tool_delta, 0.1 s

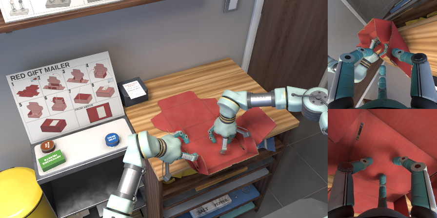R 234 963 794, 0 100 0, -91 0 -43, 52, tips 0 -34 147, 30 18 146, -29 17 147. L 74 827 650, 61 66 44, -68 72 -14, 50, tips 0 33 147, 29 -17 146, -29 -16 147. Base. Camera 981, -1 69 72, 100 1 0

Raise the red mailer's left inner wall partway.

R502500514500501500510t500501500i507507503m494501501 L496457523500500500499t500498499i500500500m499500501 B500500500
